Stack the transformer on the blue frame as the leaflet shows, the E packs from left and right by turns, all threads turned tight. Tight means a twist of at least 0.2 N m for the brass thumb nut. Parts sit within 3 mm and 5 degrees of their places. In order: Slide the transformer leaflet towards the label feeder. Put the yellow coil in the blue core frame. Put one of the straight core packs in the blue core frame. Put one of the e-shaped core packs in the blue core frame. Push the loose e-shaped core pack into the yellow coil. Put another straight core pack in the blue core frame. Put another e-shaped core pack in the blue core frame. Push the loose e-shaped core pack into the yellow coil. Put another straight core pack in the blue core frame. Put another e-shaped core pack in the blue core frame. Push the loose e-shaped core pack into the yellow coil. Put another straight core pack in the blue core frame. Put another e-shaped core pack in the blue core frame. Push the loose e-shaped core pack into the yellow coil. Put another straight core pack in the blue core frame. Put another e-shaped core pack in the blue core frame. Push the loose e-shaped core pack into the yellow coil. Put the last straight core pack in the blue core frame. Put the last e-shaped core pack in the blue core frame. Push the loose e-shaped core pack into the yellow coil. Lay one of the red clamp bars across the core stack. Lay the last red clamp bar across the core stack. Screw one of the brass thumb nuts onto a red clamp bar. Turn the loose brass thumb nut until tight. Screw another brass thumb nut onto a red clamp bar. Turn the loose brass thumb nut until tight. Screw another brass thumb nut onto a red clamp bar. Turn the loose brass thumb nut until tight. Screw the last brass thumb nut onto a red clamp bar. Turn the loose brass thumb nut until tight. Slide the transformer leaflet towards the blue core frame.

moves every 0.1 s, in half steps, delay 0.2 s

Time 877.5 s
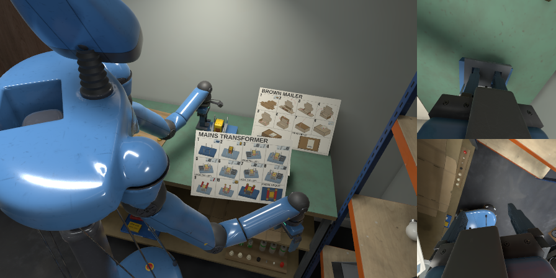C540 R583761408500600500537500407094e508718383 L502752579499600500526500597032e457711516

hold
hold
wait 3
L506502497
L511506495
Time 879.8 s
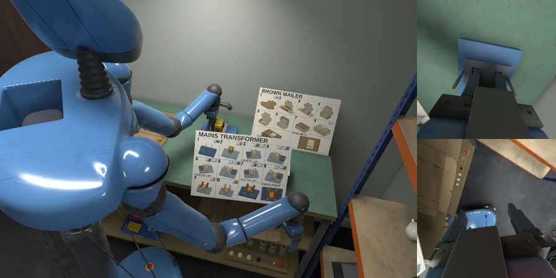C540 R583761408500600500537500407094e508718383 L514754576499600500525500597032e463708515

hold
L500500500500500500510
L500500500500500500506
hold
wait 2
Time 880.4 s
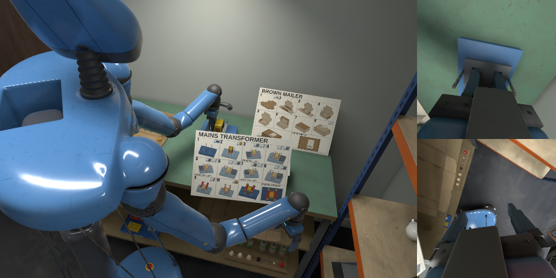C540 R583761408500600500537500407094e508718383 L514754576500600500525500597032e463708515

hold
hold
L500494498
L500490498
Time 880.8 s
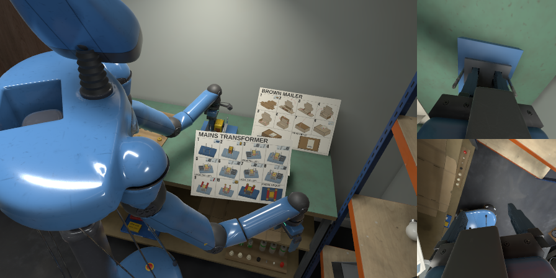C540 R583761408500600500537500407094e508718383 L514754576500600500525500597038e463708515

L498482500
L494474503
L478478505
L461488509
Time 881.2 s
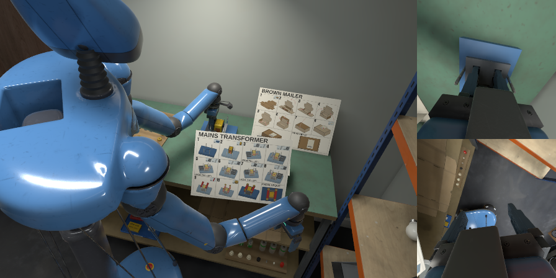C540 R583761408500600500536500407094e508718383 L514751576500600500525500597038e463708516

L453498512
L455504512
L465514508
L480522504
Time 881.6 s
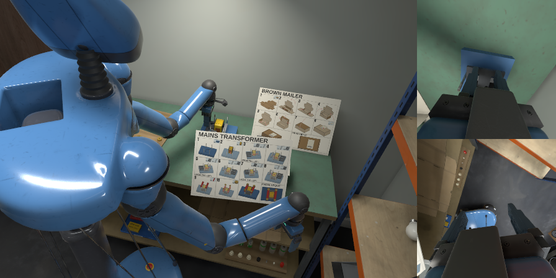C540 R583761408500600500537500407094e508718383 L506749578500600500525500597038e460710516

L494526501
L504526498
L516516496
L525506493
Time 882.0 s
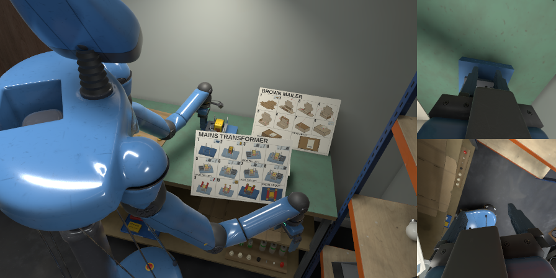C540 R583761408500600500537500407094e508718383 L502754578500600500525500597038e457712515

L527500493
L525498493
L520498496
L514498496
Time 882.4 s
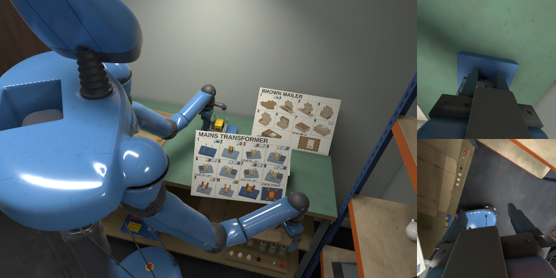C540 R583761408500600500537500407094e508718383 L507756577499600500525500597038e459711515

L510498497500500498500
L506500499
L502500500
hold
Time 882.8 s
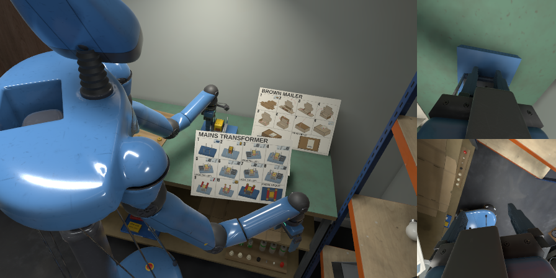C540 R583761408500600500537500407094e508718383 L510756576500600500525500597038e460710515

hold
L496498500
L492492501
L486474502502504500500
L479458507502512500488
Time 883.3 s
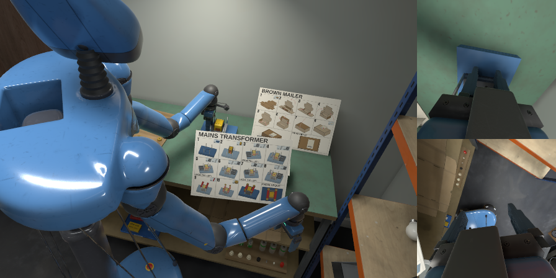C540 R583761408500600500537500407094e508718383 L510756577500600500525500597038e460710515

L451466514504532498500
L422486522506552497500
L404502526508562499500
L401506530508564501500
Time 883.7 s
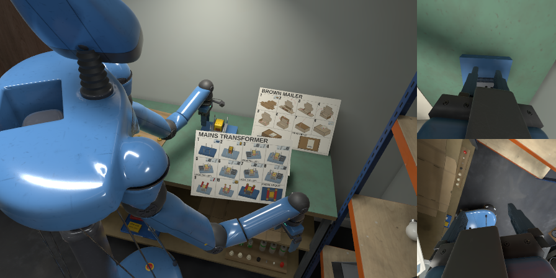C540 R583761408500600500537500407094e508718383 L502749579502600503541497591038e457711515

L401506528506566503500
L402506526505566505500
L402508526503566506500
L402506526501566506500
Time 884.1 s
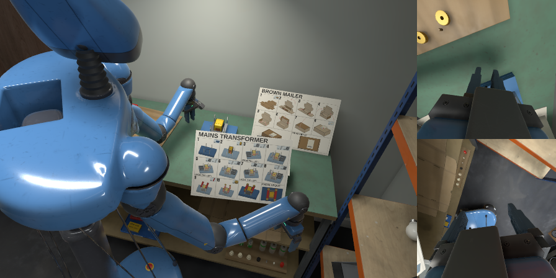C540 R583761408500600500537500407094e508718383 L480750585503600507579493560026e446717513

L402506526501566506500
L402508526503566506500
L402508526503564508500
L408504525501560508500
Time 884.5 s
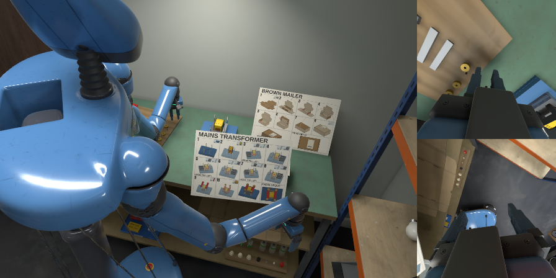C540 R583761408500600500537500407094e508718383 L459752591503600506599496515026e437719514

L428502519499550506500
L447504513497536504500
L466504506496522502500
L480500504496514500500
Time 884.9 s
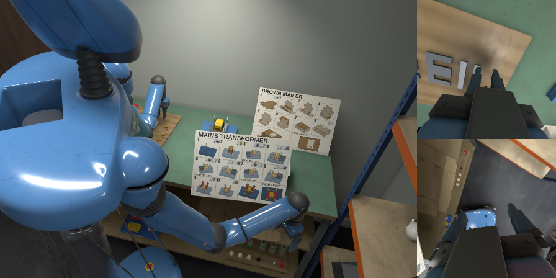C540 R583761408500600500537500407094e508718383 L441753596501600505596500474026e430718517

L488500501494508501500
L492498499494504503500
L496498498496502502500
L500500500
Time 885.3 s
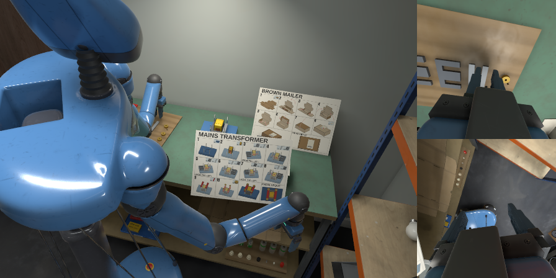C540 R583761408500600500537500407094e508718383 L436753597501600501593500464026e428717519

hold
hold
hold
L500516500
L500534500500498500500
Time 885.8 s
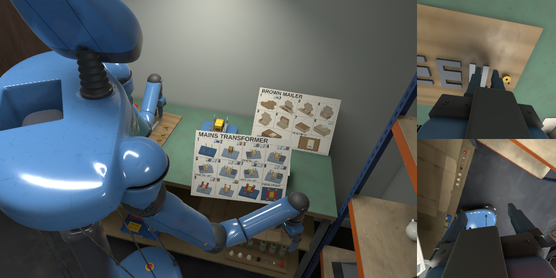C540 R583761408500600500537500407094e508718383 L436753597500600500593500464026e428716520

L500538500
L500532500
L500526498
L500522500
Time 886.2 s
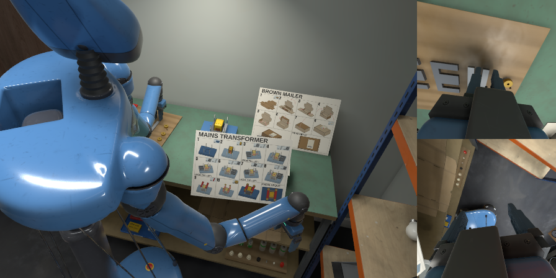C540 R583761408500600500537500407094e508718383 L436759597500600500593500464026e428717519

L500512500
hold
hold
L500500500500500500474
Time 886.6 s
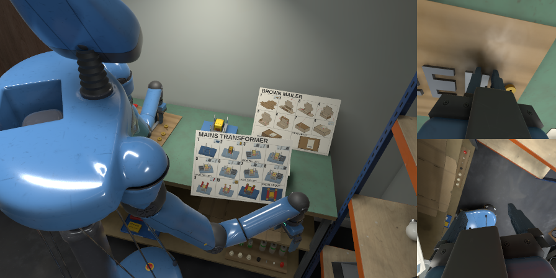C540 R583761408500600500537500407094e508718383 L436764597500600500593500464026e428718518

hold
hold
hold
hold
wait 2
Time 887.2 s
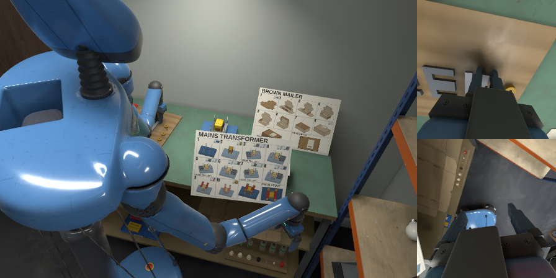C540 R583761408500600500537500407094e508718383 L436764597500600500593500464016e428718518

hold
L500472498
L506448499
L530442498506498497500
L558448495512498497500
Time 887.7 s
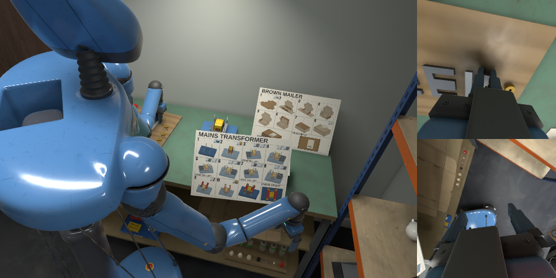C540 R583761408500600500537500407094e508718383 L436762597500600500593500464015e428718518

L584460492512498497500
L598470490508496497500
L603476489506496497500
L603476489503496496500
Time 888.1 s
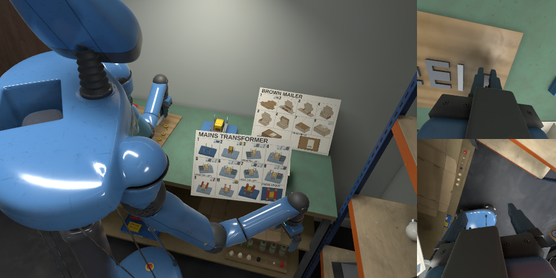C540 R583761408500600500537500407094e508718383 L448751596502600507594501466015e432718517

L601474490499496494500
L601474488498496496500
L601476488498496496500
L603476485496496497500
